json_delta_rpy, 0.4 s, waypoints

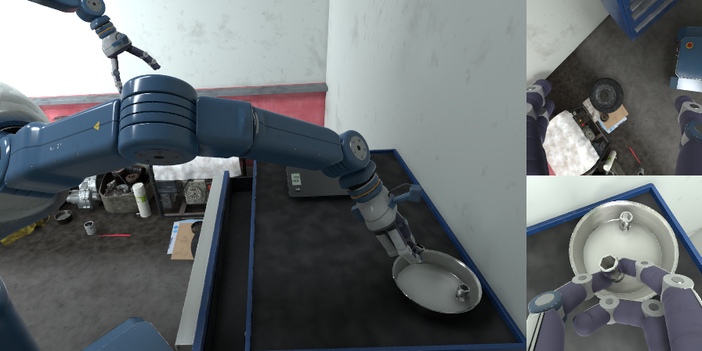R 539 -735 1032, 20 -57 -79, -92 -39 5, 0, tips 0 -11 139, 12 11 146, -12 -22 97. L 538 234 1200, 29 -29 -91, -96 -7 -28, 126, tips 0 75 145, 12 -74 147, -12 -74 147. Camera 22 -895 1519, 58 62 -53, 71 -71 -5

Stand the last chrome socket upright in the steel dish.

{"right": {"position": {"x": 12.1, "y": -49.9, "z": -6.8}, "rotation": {"roll": -5.9, "pitch": -13.2, "yaw": -2.8}, "thumb": {"thumb_x": 0.0, "thumb_y": 4.8, "thumb_z": -2.8}, "index": {"index_x": 0.0, "index_y": -12.1, "index_z": -5.7}, "middle": {"middle_x": 0.0, "middle_y": -0.1, "middle_z": -0.2}}, "left": {"position": {"x": 0.8, "y": -0.1, "z": -0.1}, "rotation": {"roll": 0.0, "pitch": 0.0, "yaw": 0.1}}}
